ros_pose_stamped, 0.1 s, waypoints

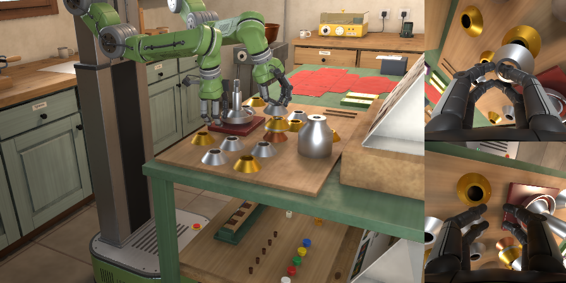R 404 -133 79, -4 27 -96, -15 95 28, 26, tips 18 -21 147, 18 21 146, -18 21 146, -18 -21 147. L 557 1 110, 28 28 -92, -66 -64 -39, 0, tips 18 7 146, 18 -7 146, -18 -7 146, -18 4 146. Base. Camera 974 -1160 481, -46 80 -38, 87 49 -3
right_pose: {position: {x: 0.4043, y: -0.1326, z: 0.0790}, orientation: {x: 0.078, y: -0.987, z: -0.139, w: 0.011}}
right_gripper: {position: 0.0263}
right_thumb: {thumb_x: 0.0184, thumb_y: -0.0213, thumb_z: 0.1469}
right_index: {index_x: 0.0184, index_y: 0.0210, index_z: 0.1463}
right_middle: {middle_x: -0.0184, middle_y: 0.0209, middle_z: 0.1462}
right_ring: {ring_x: -0.0184, ring_y: -0.0205, ring_z: 0.1467}
left_pose: {position: {x: 0.5570, y: 0.0014, z: 0.1104}, orientation: {x: -0.901, y: 0.383, z: -0.076, w: 0.186}}
left_gripper: {position: 0.0000}
left_thumb: {thumb_x: 0.0184, thumb_y: 0.0074, thumb_z: 0.1462}
left_index: {index_x: 0.0184, index_y: -0.0073, index_z: 0.1456}
left_middle: {middle_x: -0.0184, middle_y: -0.0066, middle_z: 0.1458}
left_ring: {ring_x: -0.0184, ring_y: 0.0042, ring_z: 0.1459}
base: {forward: 0.0000, left: 0.0000, turn_left: 0.000}

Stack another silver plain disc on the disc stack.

right_pose: {position: {x: 0.3821, y: -0.1410, z: 0.0609}, orientation: {x: 0.172, y: -0.972, z: -0.157, w: 0.028}}
right_gripper: {position: 0.0270}
right_thumb: {thumb_x: 0.0184, thumb_y: -0.0223, thumb_z: 0.1466}
right_index: {index_x: 0.0184, index_y: 0.0212, index_z: 0.1464}
right_middle: {middle_x: -0.0184, middle_y: 0.0210, middle_z: 0.1462}
right_ring: {ring_x: -0.0184, ring_y: -0.0211, ring_z: 0.1470}
left_pose: {position: {x: 0.5716, y: -0.0255, z: 0.0966}, orientation: {x: -0.887, y: 0.414, z: -0.088, w: 0.187}}
left_thumb: {thumb_x: 0.0184, thumb_y: -0.0033, thumb_z: 0.1413}
left_index: {index_x: 0.0184, index_y: 0.0078, index_z: 0.1383}
left_middle: {middle_x: -0.0184, middle_y: 0.0088, middle_z: 0.1383}
left_ring: {ring_x: -0.0184, ring_y: -0.0099, ring_z: 0.1384}
base: {forward: -0.0002, left: 0.0000, turn_left: 0.000}
